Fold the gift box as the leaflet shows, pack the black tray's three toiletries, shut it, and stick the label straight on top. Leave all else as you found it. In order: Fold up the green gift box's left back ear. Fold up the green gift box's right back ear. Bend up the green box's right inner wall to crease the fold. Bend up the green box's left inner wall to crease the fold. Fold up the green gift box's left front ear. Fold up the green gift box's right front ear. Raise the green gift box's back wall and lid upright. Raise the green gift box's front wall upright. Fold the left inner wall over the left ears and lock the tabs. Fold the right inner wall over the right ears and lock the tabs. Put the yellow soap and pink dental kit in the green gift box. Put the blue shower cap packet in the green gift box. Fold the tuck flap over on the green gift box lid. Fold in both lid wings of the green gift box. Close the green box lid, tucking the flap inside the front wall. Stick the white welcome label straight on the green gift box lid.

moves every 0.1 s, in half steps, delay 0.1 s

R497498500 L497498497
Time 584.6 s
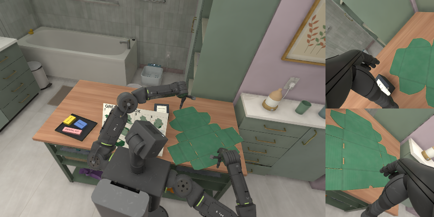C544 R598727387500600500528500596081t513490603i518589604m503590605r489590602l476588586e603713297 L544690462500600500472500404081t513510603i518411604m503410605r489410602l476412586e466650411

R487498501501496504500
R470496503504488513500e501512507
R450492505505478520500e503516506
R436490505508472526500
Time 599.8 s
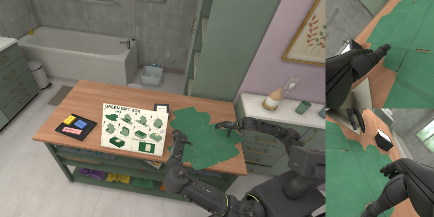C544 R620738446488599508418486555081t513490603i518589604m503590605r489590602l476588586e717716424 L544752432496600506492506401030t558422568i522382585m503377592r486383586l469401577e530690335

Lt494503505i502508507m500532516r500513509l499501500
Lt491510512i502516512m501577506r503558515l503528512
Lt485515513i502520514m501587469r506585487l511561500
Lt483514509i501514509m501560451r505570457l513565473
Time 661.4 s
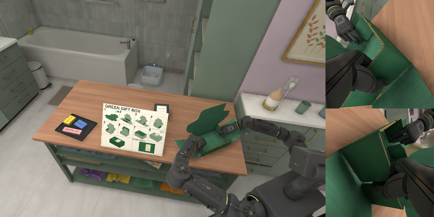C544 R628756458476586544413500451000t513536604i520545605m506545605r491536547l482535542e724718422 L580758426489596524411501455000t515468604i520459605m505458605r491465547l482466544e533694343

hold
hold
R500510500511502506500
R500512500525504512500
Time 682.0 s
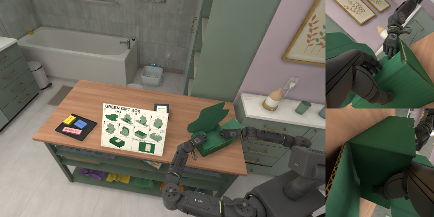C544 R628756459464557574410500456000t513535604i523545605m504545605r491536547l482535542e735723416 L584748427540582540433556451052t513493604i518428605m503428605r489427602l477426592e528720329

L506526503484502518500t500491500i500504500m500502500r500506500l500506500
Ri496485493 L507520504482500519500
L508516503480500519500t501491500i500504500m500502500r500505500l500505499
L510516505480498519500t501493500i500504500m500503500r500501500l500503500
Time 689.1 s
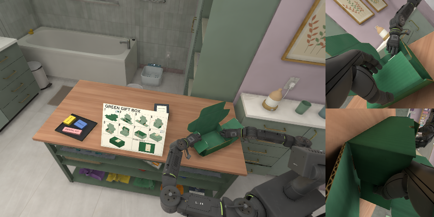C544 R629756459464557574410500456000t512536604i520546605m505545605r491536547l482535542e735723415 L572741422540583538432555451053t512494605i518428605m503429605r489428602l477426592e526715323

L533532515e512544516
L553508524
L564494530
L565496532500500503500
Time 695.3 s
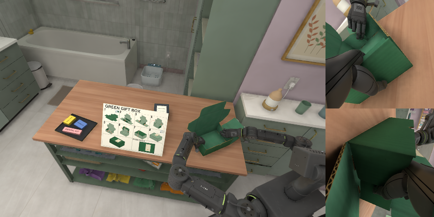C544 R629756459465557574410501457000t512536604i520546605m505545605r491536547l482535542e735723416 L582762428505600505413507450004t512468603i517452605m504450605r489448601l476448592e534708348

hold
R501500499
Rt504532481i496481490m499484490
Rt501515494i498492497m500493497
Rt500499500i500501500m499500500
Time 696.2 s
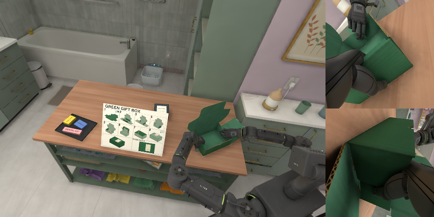C544 R629756460465557574410501456001t513533605i520548605m505547606r491536547l482535542e735723415 L582761428505600505413507450005t512468603i517452605m504450605r489448601l477448592e534708348

Rt500488500i500510500m500509500r500500501l500499501
Rt500486500i500510500m500511500r500498505l500498504
Rt500490500i500507500m501508500r500499504l500499503
Rr500498504l501499505
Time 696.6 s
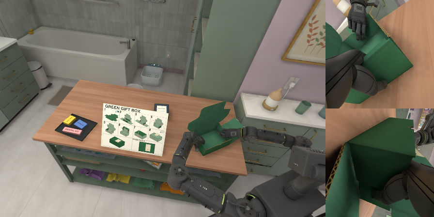C544 R629756460464557574410500456018t513524605i520556605m504555606r491535548l482534544e735723415 L582762428505600505413507450005t512468603i518452605m504450605r489448601l477448592e534708348

Rr500499504
Rr500499504l501499503
R500496497496500498500r500500503l500499502
R502490496490500495500l500500502
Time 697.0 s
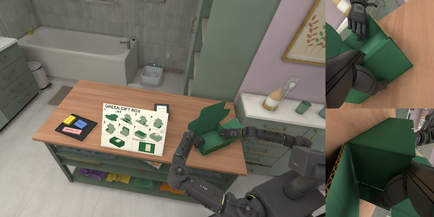C544 R629756460464557574410500456026t513520604i520559605m505558606r492533554l482533548e735723415 L582762428505600505413507450005t512468603i518452605m504450605r489448601l477448592e534708348

R503478494480500491500l500500501
R506466492472500485500
R506454489465500483500
R506446486462502483500
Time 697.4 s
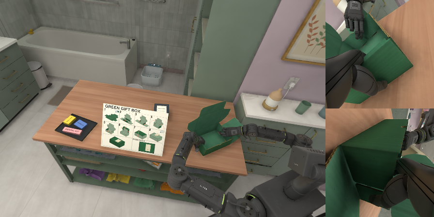C544 R630753459468567567410501457026t513519604i520559605m505558606r492534555l482533550e734719417 L582762428505600505413507450005t512468603i518452605m504450605r489448601l477448592e534708348

R506440483462506483500
R508440485462508483500
R506444486465508483500
R506450489467506485500
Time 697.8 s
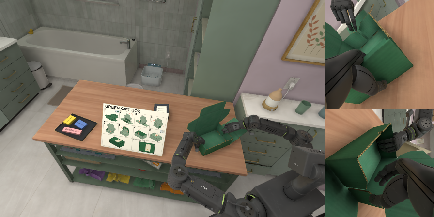C544 R632744456478584550409500459026t513519604i520559605m505558606r492534555l482533550e731712420 L582762428505600505414507450005t512468603i518452605m504450605r489448601l477448592e534708348

R504466493476504489500
R502482496
R500494497
hold
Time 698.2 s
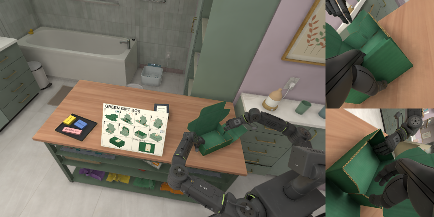C544 R633737454485592537408500461026t513519604i520559605m505558606r492534555l482533550e727709422 L582762428505600505414507450005t512468603i518452605m504450605r489448601l477448592e534708348

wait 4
R500500500
hold
R499500499
hold
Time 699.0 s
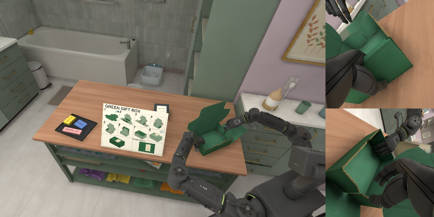C544 R633737454485592537408500462026t513519604i520559605m505558606r492534555l482533550e727709422 L582762428505600505414507450005t512468603i518452605m504450605r489448601l477448592e534708348

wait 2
Ri500501500
Rt500495501i500507501m500504500r500499503
Rt500485502i499516502m500513502r500498515l501497507
Rt500475500i498524500m499522501r498516539l500505528
Rt500475498i498523498m498523500r498548544l496529540
Rm498520498r498553532l492554529
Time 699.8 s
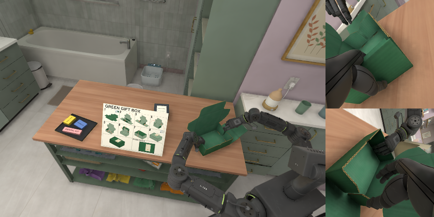C544 R633737454485592537408500462053t512506606i519574607m505570607r492532572l483530559e727709422 L582762428505600505414507450005t512468603i518452605m504450605r489448601l477448592e534708348

Ri500507498r500543509l494549511
Rr500517499l498529497
Rr500508498l501509496
Ri500501500r500504499l500505497
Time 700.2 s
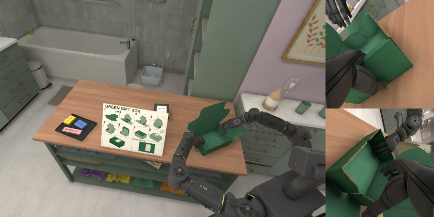C544 R633737454485592537408500462081t512490603i518588604m503589605r490586603l476583589e727709422 L582762428505600505414507450005t512468603i518452605m504450605r489448601l477448592e534708348

hold
hold
hold
Lt501492497i499505498m500503498
Rl500499501 Lt500499500i500501500m500501500
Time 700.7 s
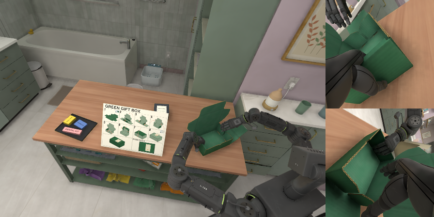C544 R633737454485592537408500462081t512490603i518589604m503590605r490590602l476588586e727709422 L582762428505600505414507450005t512469603i518452605m504450605r489448601l477448592e534708348

Lt500501500i500499500m500499500r500499500l500499500
Rl501500500 Lt500501500i500498500m500498500r500498500l500498500
Rl500501500 Lt500502500i500498500m500497500r500497500l500497500
Lt500502500i500497500m500497500r500497500l500497500
Lt500503500i500497500m500497500l500497500
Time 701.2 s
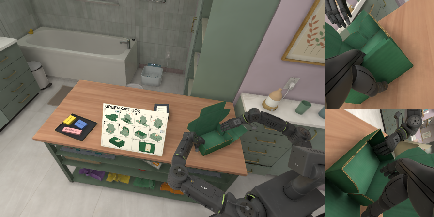C544 R633737454485592537408500462081t512490603i518589604m503590605r490590602l476587586e727709422 L582762429505600505414507450010t512471604i518449605m504448605r489446601l477445592e534708348

Lm500497500r500499500
Lt501503500i500498500
Lt501503501i500498500r500500501
hold
L499500499499500499500
L499498499t500501500
L500492500497500497500
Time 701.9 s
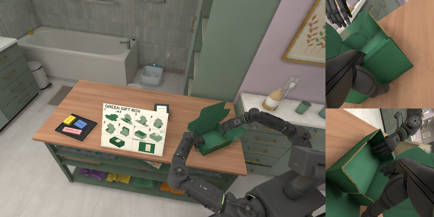C544 R633737454485592537408500462081t512490603i518589604m503590605r490590602l476588586e727709422 L582761429505600505414507450019t513476604i518445605m504444605r489445602l476443592e534708348

L499490501497500497500
hold
hold
hold
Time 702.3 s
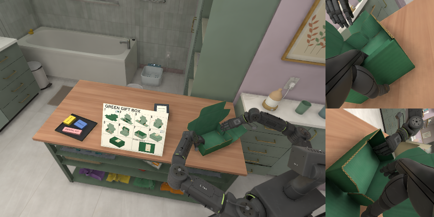C544 R632737454485592537408500462081t512490603i518589604m503590605r490590602l476588586e727709422 L582760429507600504414508450019t512477604i518445605m504444605r489445602l477443592e534708348

L503498497
hold
L501492499t500505500i500495500m499495500r500495500l500495500
L500478500t500508500i500492500m499492500r500492500l500492500
L500460500
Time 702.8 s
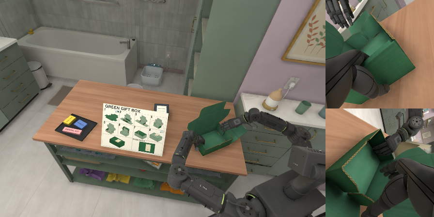C544 R633737454485592537408500462081t512490603i518589604m503590605r490590602l476588586e727709422 L582760429507600504414508450021t512477604i518444605m504444605r489444602l476442592e534708348

L500442500m500496500
L500430500r500498500e501470501
L499424499501502499500e501466501
L492432497501500499500e499472496
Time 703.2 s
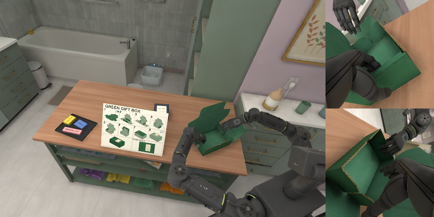C544 R633737454485592537408500462081t512490603i518589604m503590605r490590602l476588586e727709422 L582751429507600504414508450035t512484604i518437605m503437605r489437602l476435592e534704348

L473454492500494497500e493482487
L465476489499490499500
L472490491500492500500
hold
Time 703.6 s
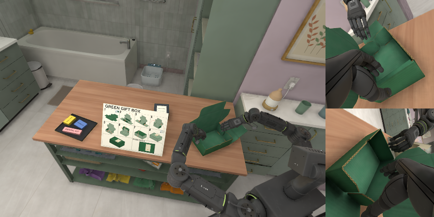C544 R633737454485592537408500462081t512490603i518589604m503590605r490590602l476588586e727709422 L578742429508600504415509448035t512484604i518437605m503437605r489436602l476435592e533700346

hold
L501500499
hold
hold
hold
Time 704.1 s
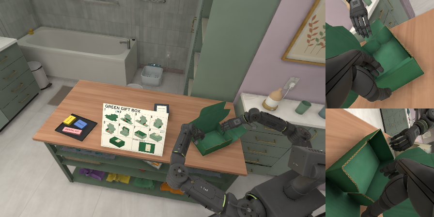C544 R633737454485592537408500462081t512490603i518589604m503590605r490590602l476588586e727709422 L577741428507600504416509447035t512484604i518437605m503437605r489436602l476435592e532700345

L500498497
L499498496
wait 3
L501506499
L501512499
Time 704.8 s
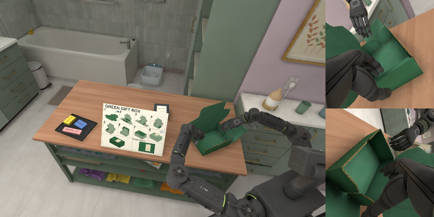C544 R633737454485592537408500462081t512490603i518589604m503590605r490590602l476588586e727708422 L576741428507600504416509447035t512484604i518437605m503437605r489436602l476435592e532700344

L499516499
L496516496
L495516494
L495520494
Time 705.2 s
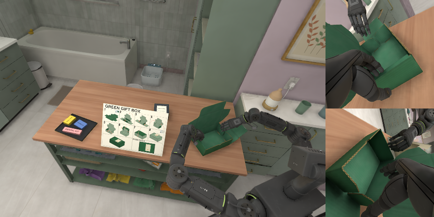C544 R633737454485592537408500462081t512490603i518589604m503590605r490590602l476588586e727708422 L576743428507600505416509447035t512484604i518437605m503436605r489436602l476435592e532701344

L495526494
L493530496m500502501
L493532496i500500501
Lm501503501
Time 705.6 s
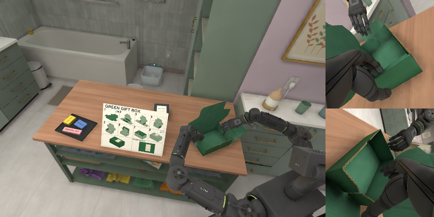C544 R633737454485592537408500462081t512490603i518589604m503590605r490590602l476588586e727708422 L576744428509599506416511447037t512485604i518436605m503435604r489436602l476435592e532702344

Li499501501
Lm501504502
Li499502501m501505502
R501500501t500502501i500497501m500497500r500497500l501498501 L496524496
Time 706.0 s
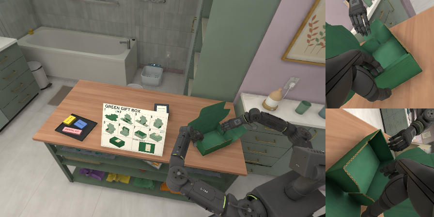C544 R633737454485592537408500462081t512490603i518589604m503590605r490590602l476588586e727709422 L576744428509599507416512447037t512485604i518436605m503434604r489436602l476435592e532703343

R519500512494506503500t500508501i500492501m500491500r500491500l501494503 L501506499m501506502
R543502523490514507500t500511501i500488501m500488500r500488500l501491504e539498483 L510490502t500498500i500504500m501504501r500503500l500503500
R568502532485522511500t500512501i500488500m500488500r500488500 L528486507494506505500t500496500m500506500e516478529
R584502534484526512500i500489500m500488500r500488500l500495503 L542488507496512507500t501493499i500505499m500501499r500504500l500503500e520484536
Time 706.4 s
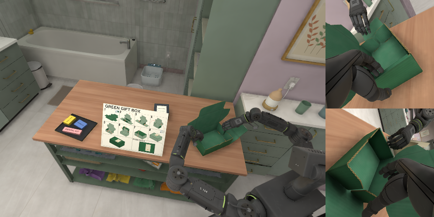C544 R636738456485593534406498465074t512495604i518581606m503582605r490582602l477583588e730709421 L576744428509599506416511447035t512484604i517438606m504437606r489437602l476436592e532702344

R591500536483526514500i500488500m500488500r500488500l500492502 L537502504t502482496i500511497m500504498e516494529
R592502537483528514500t500502499i500488500m500488500r500488500l500488502 L517520501t502480494i500512497m500504498r500504500l500504500e509508519
R589504540481528515500t500502498i500488500m500488500r500488500l500485501 L501532499t499501501i500501500m500504500e503514506
R588504538481528515500t500506499i500495500m500495500r500495500l500489500 L497532497t499505503i500498502m500503501r500505500l500505500e501516504
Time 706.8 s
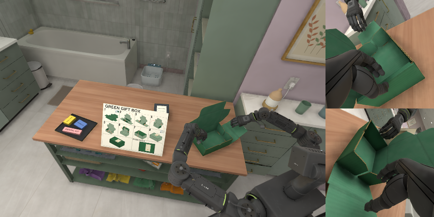C544 R652738463482595527403486482050t513504605i518567605m503568605r490567602l477572591e741709414 L582744429506600503413507451012t514469601i518448603m504441604r489441602l476439592e534701348

R586502540481528515500t500509500i500496500m500495500r500496500l500495500 L500530497i500499502m500502501r500505500l501505500e501516504
R585502538483528514500t500511500i500498500r500498500l500497500 L501520499t499507502m500503501r500505500l501505500e503508506
R584502537483528514500t500504500i500499500m500499500 Li500504500m500504500r500505500l500505500e503504506
R581508534481526512500t501508499i500494499m500496499 Li500505500m500504500r500505500l500505500
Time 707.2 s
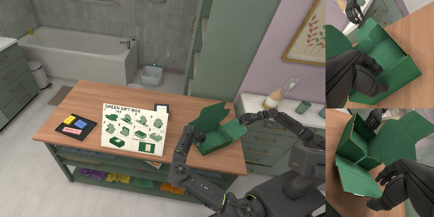C544 R667739470477595519403476501035t513512605i518560605m503560605r490560602l477562592e749710408 L582749429506600503413507451016t513475604i518448605m504445605r489447602l477445592e534703348

R568532529484522512500t500502500i500499500m500499500 Li500505500m500505500r500505500l500505500
R550560522488518508500t500506499i500497499 Li500505500m500504500r500506500l500505500
R527584511493512504500t501516496i499494498m500496499 Li500505500m500505500r500506500l500505500
R507592502t500502500i500502500m500501500 Li500505500m500505500r500506500l500505500
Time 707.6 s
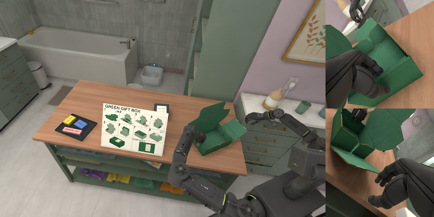C544 R680744476472595513406470518027t513518604i518557605m503558605r490559602l477561592e752712404 L582749429506600503413507451015t512479605i518453605m504450605r489452602l477451592e534703348

R496584496m500501500 Li500504500m500505500
R495564494 Lm500505500
R496536496 Lt501489498i500505498m500501499r501502499l500502500
Lt503475492i499511495m500503497r501504498l500504500
